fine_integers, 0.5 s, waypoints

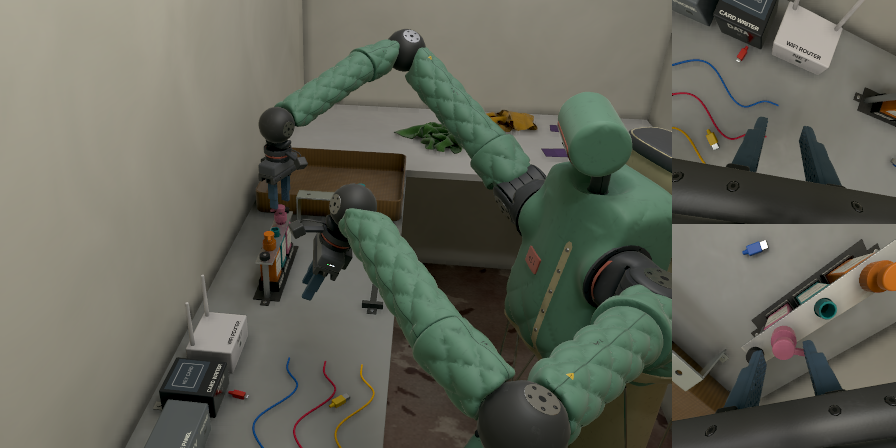R 690 -415 182, 0 0 -100, 70 71 0, 42. L 706 12 205, 39 -16 -91, -23 -97 7, 37. Camera 916 1032 948, -22 -84 -50, -97 25 0
68984,-41525,18204,11878,29063,-23,4192,70566,1207,20457,29426,-3231,6283,3670

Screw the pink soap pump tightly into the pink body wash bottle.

68984,-41547,18155,-5649,30895,27,4192,70567,1153,20446,29430,-3230,6281,3670
